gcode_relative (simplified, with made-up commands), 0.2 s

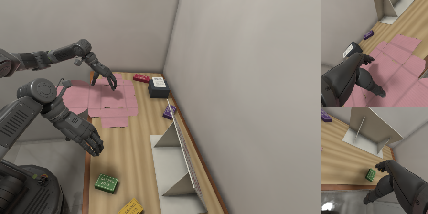R 484 81 182, 0 0 -100, 100 0 0, 96, tips 15 -12 123, 21 106 124, 4 106 125, -13 107 122, -28 104 102. L 363 507 107, 0 -1 -100, -99 -11 0, 96, tips 15 12 123, 21 -106 124, 4 -106 125, -13 -107 122, -28 -104 102. Base. Camera 714 -254 716, -1 76 -65, 97 17 19

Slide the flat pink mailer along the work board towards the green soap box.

T2 G91 G1 X24.1 Y27.3 Z-31.2 A0.4 B-0.2 C3.4 S96.0
